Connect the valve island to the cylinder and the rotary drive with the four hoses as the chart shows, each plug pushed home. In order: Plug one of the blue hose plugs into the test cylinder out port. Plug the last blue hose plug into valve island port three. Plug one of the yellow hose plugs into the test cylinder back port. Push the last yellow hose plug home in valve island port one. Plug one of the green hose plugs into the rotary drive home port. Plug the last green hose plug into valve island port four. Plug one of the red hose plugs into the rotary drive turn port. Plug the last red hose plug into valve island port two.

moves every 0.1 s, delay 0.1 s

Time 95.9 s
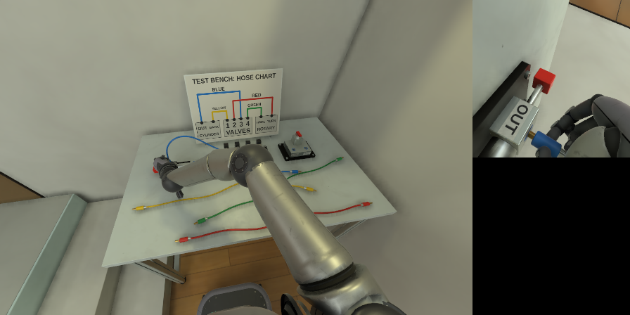C548 R432633362509548587401494514002t516528590i515548592m506538553r491536547e509568304

R502518499500499502500
R502518499500499502500t503522486i505479484
R502517499499499503500
R501511500499500500500
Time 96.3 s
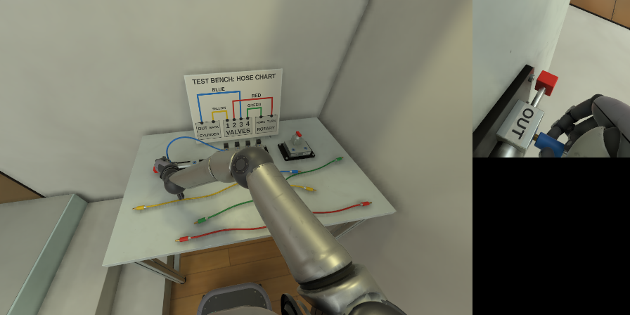C548 R432635363507547588401490513001t512530589i515549592m506538553r491536547e510571305

R498500500498500495500e497496498
R497496499498500492500
R497496499
hold
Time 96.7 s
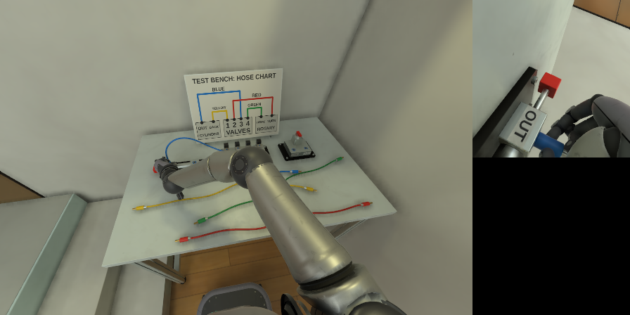C548 R432635362509548587401494513001t513529590i515549592m506538553r491536547e509570304

R498498499500500498500
hold
hold
hold
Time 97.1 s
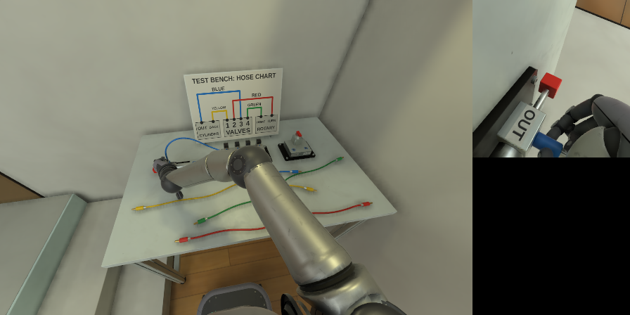C548 R431634362510549587401496513002t513529590i515548592m506538553r491536547e508569303

R499498499
R499497499t503517490i504483489
Rt501506497i501493497
Rt500499500i500501500
Rt500498500i500502500
Rt500498499i500503499
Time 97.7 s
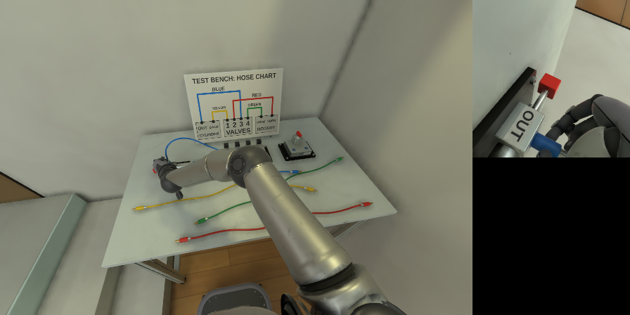C548 R431634362510549587401496513004t513527591i515549592m506538553r491536547e508569303

Rt500497499i500504499
Rt500492500i499509499m500499504r500499504
Rt500492501i499507500m500498506r500498505
Rt500497500m500499507r500498506
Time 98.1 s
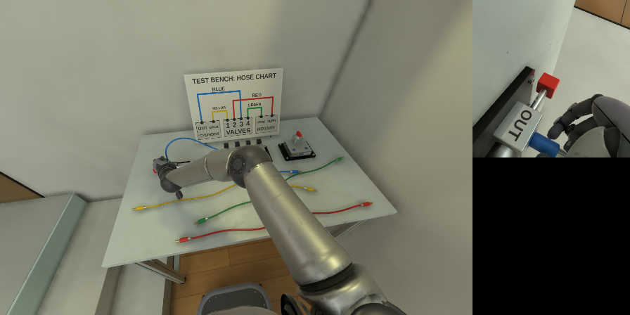C548 R431634362510548587401496513010t514523590i515554591m506537553r491536548e508569303

Rt500501500m500500505r500499504
Rm500501504r500500503
Rr500500502
R500499499
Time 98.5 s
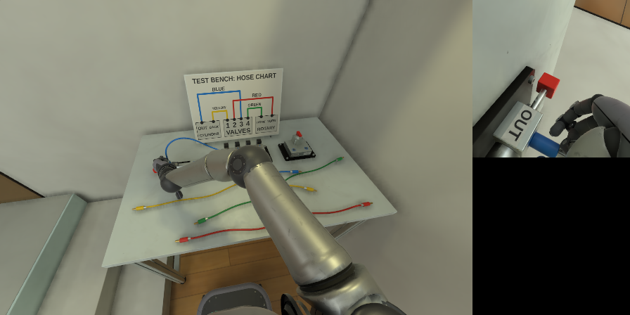C548 R431634362510548587401496513015t514520590i514558591m506537561r491534554e508569303

R500497495
R500494489
R500489478
R502483468500501500500
R509477458499505501500e507472498
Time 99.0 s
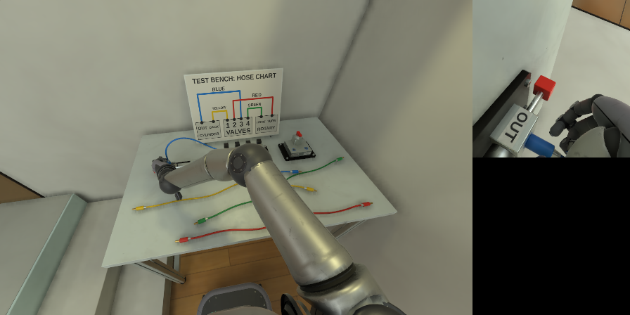C548 R431633359510549587401496513015t514520590i514558591m506537562r491534555e509567303

R518474453497511503500
R528474456495517504500
R537475464494521505500
R545479473494523506500
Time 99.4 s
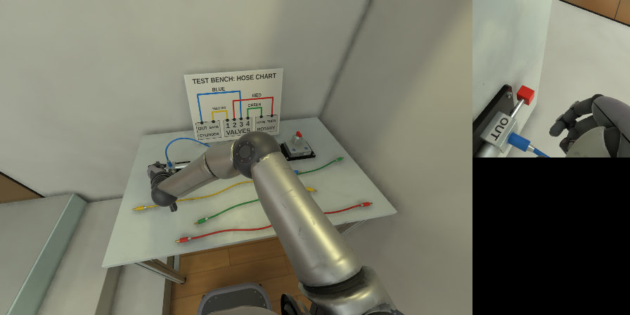C548 R436626346516551585403494522015t514520590i514558591m506537562r491534555e511558302

R551481481494524506500e525480502
R557484488494525506500e530484504
R561486493493525506500e535486505
R566488497493525506500e540487505
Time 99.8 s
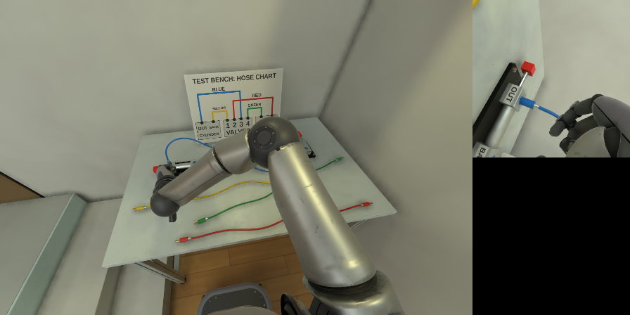C548 R451620339532558575411490545015t514520590i514558591m506537562r491534555e518550302

R569490500493525506500
R572491504494525506500
R573493507494524506500
R574495510494523506500e555494498
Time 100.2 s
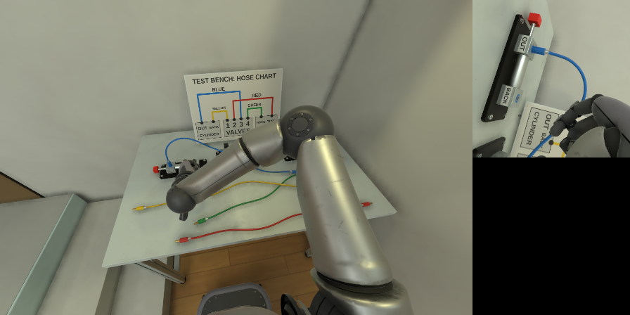C548 R469617338544565562425489565015t514520590i514558591m506537562r491534555e531546304

R574497511494522506500e557498496
R574499513494521505500e558500493
R573500514494521505500e557502489
R572502515494520505500e556504486
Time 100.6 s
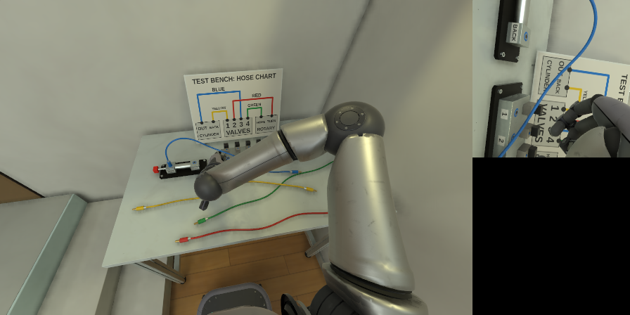C548 R496616341553572544446489584015t514520590i514558591m506537562r491534555e549545303

R572503516495519505500e555507483
R572505517495518504500e552510482
R572508517495518504500
R571511518495517504500
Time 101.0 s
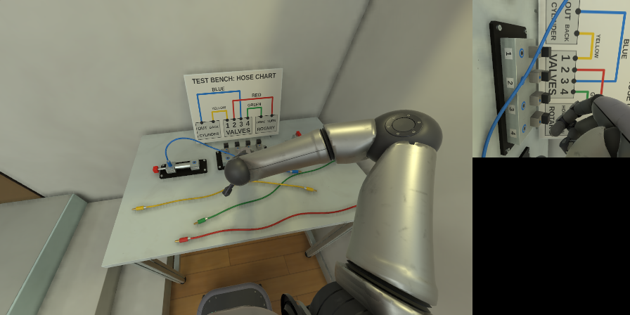C548 R519616346557578527465492593015t514520590i514558591m506537562r491534555e567546298

R570514518496517504500
R569518518496516504500
R567522518496516504500e531520484
R561528516496514503500e525522488
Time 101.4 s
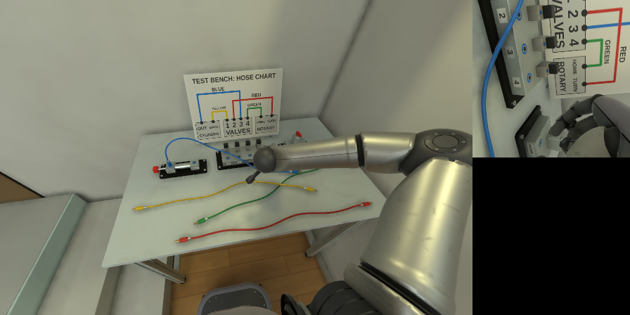C548 R541621351557581512484496599015t514520590i514558591m506537562r491534555e580550292

R552532513497511502500
R538531509499507501500
R524527505
R512517502
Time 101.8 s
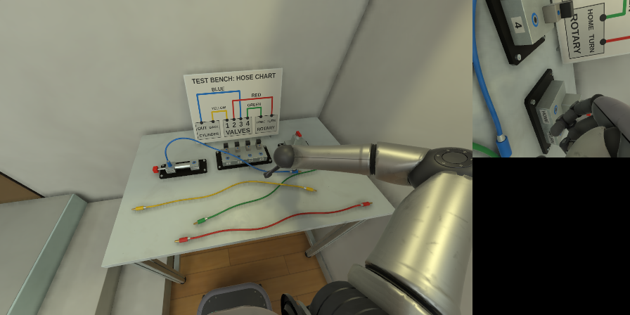C548 R559630356555584502497500600015t514520590i514558591m506537562r491534555e587557289

R505509500
R501503500500500500500
hold
hold
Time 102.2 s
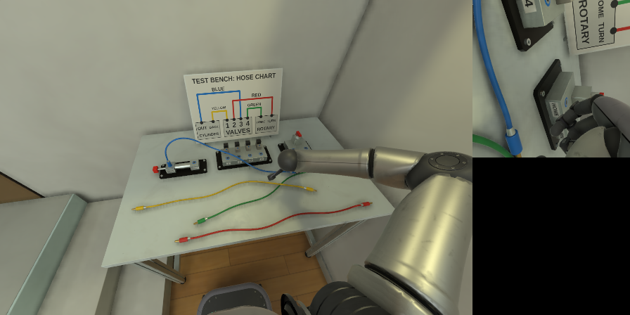C548 R562635357555584501498500600015t514520590i514558591m506537562r491534555e587559289

R499499499
hold
hold
R498499499
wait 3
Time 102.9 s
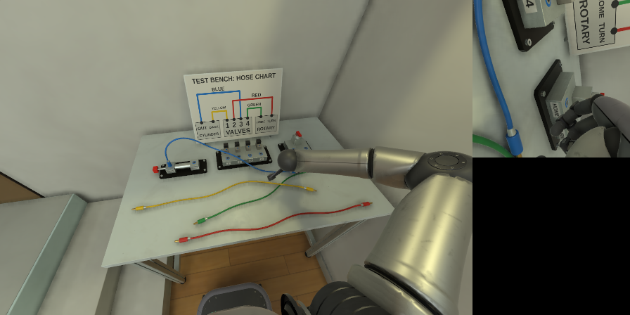C548 R562635357555584501498500600015t514520590i514558591m506537562r491534555e587559289

hold
R504506503500501500500t501501500
R508513507t500502499i500497499
R509519508t501501500i500499500
R507521506500501501500t500502499i500497499
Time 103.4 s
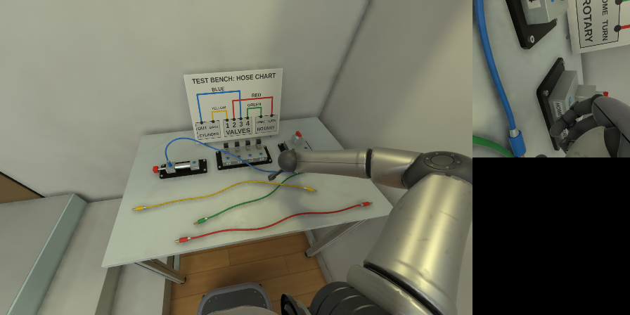C548 R563637358555584501499500600013t514521590i514557591m506537562r491534555e587559290

R503519503t500499501i500500501
R501515501t500500501
R500510502500500500500t500500501
R500506503
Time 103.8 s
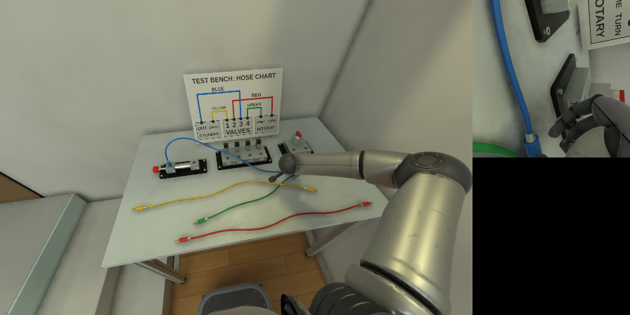C548 R565643359554584500500500600013t514522591i514557592m506537562r491534555e585562292

R499504504
R499503504
R499503503
R499504502
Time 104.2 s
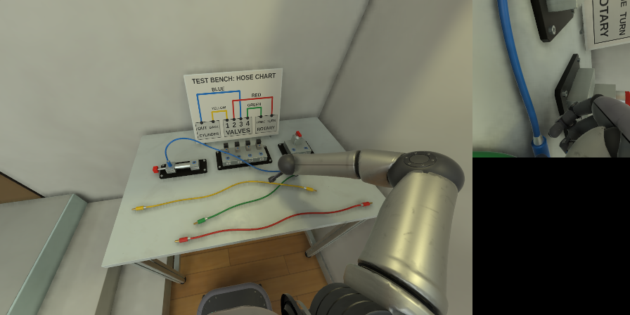C548 R565645360554584500499500600012t514522591i514557592m506537562r491534555e584562293

hold
hold
hold
Rt501504500i500495500
Rt501505500i501495500
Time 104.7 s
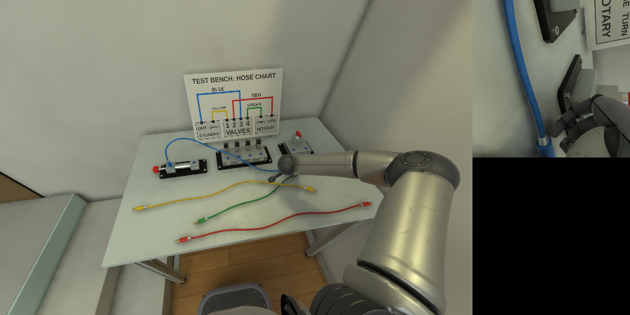C548 R565646361554584500499500600012t514522591i514557592m506537562r491534555e584563294

Ri501494500
Ri501494500
Ri500495500
Ri500494500
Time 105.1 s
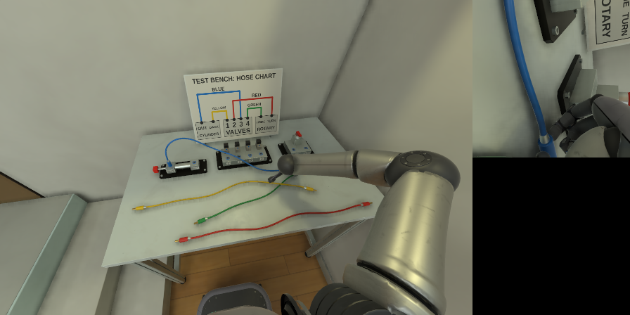C548 R565646361554584500499500600006t514525591i515550592m506537562r491534555e584563294

Rt501501498i500497498
Rt501505498i501494497m500500498r500500499
Rt502509496i502492495m500500497r500500497
hold
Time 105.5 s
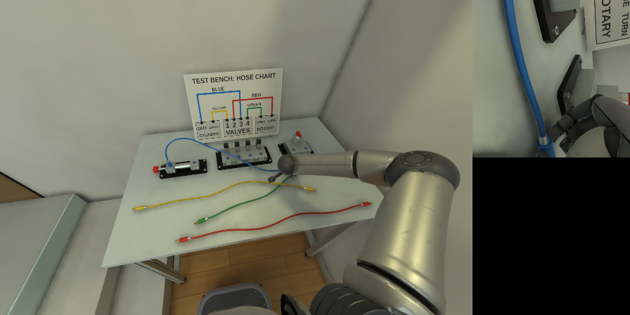C548 R565646361554584500499500600005t514525590i515548592m506537562r491534555e583563294

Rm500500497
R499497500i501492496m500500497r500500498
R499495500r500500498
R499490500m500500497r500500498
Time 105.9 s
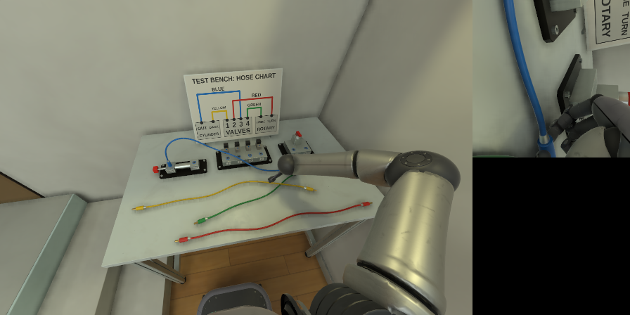C548 R565646361554584500499500600004t514526590i516548592m506537558r491534552e584563294

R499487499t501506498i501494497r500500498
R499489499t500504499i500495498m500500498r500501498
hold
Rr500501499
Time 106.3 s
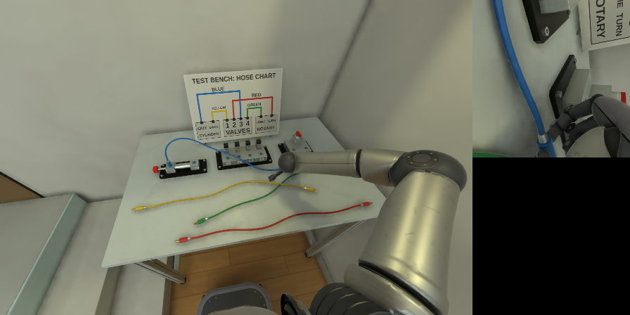C548 R565643361554584500499500600004t514526590i516547592m506537555r491534549e584561293

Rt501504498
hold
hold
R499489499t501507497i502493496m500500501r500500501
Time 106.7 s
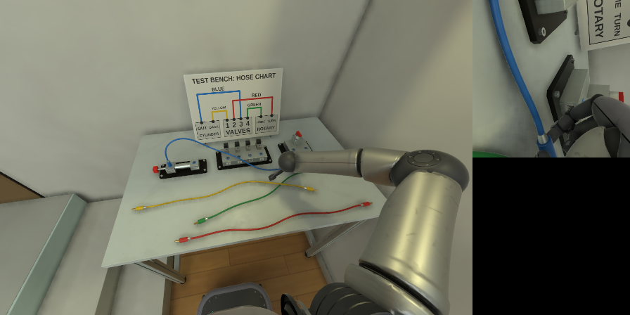C548 R565642361554584500499500600004t514526591i515547593m506537555r491535548e584561292

R498478499t501511495i502489493e506495493
R495463499502502503500t501512495i502488493m500501499r500501499
R492453499505505506500t501512495i501488493
R489451499509508511500
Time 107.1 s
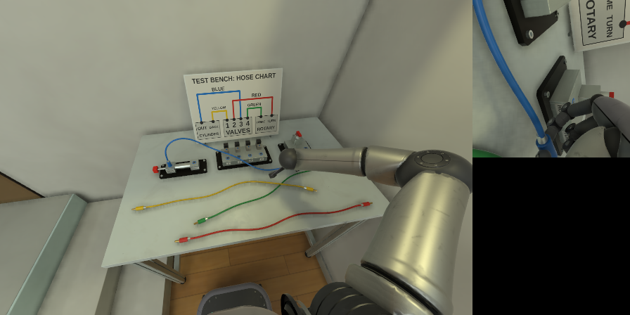C548 R564637361554584500500500600003t514527590i518547592m506537555r491535549e586560291

R487454499511510515500m500500499r500500499
R485461498513512517500
R484467498514513518500
R483473498514513518500
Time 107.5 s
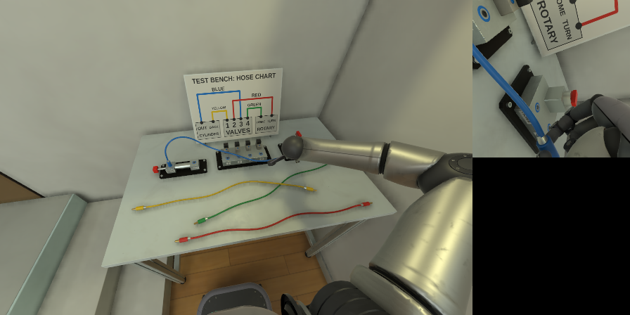C548 R560623361542591505510490599003t513526590i515547593m506538553r491536547e590556286

R483477499514513519500
R483481499514513519500
R483484499514513519500
R482487498514513519500
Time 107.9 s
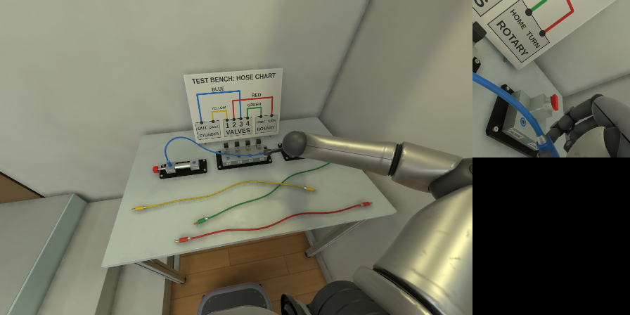C548 R555616361524596515527479594003t513527590i515547593m506538553r491536547e592556283

R482489498515513518500
R482491498515513518500
R482493499515513519500
R481495499514513519500
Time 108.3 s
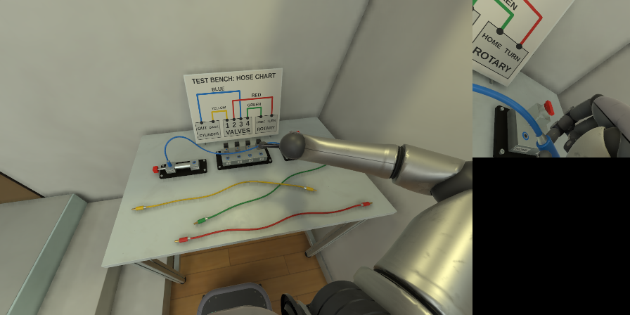C548 R550612361509596526543473586003t513527590i515547593m506538553r491536547e593557282

R481496499514512519500e499508505
R481498499514512519500
R481499499514513519500
R481501500515513519500
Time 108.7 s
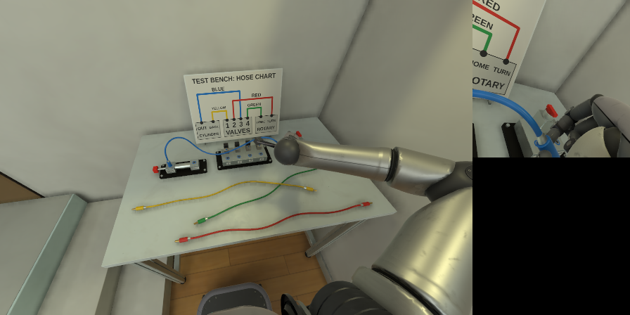C548 R543611361493590542562471573003t513527590i515547593m506538553r491536547e592559284

R480502500515513518500
R480504500515513518500
R480505500514513519500
R481507501514513519500
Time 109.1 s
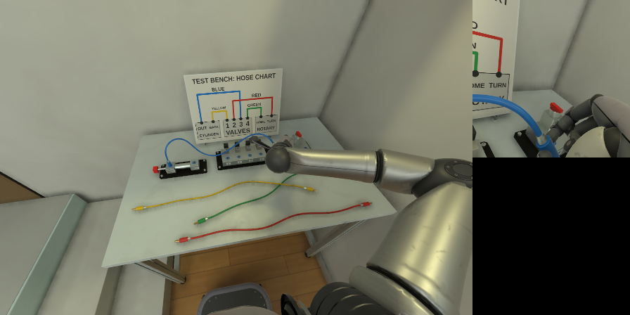C548 R537611362482580557577475559003t513527590i515547593m506538553r491536547e589561288

R480509502514512519500
R480512503515513519500
R480514503515513519500
R481517504514513518500
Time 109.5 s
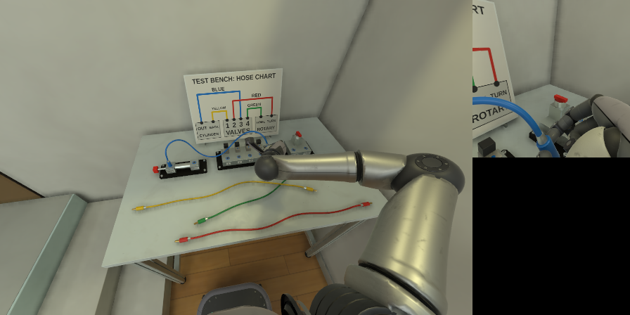C548 R531614363476566571588484544003t513527590i515547593m506538553r491536547e584564293

R481519505513511517500
R484521506511509513500
R486521506508506510500
R490520506
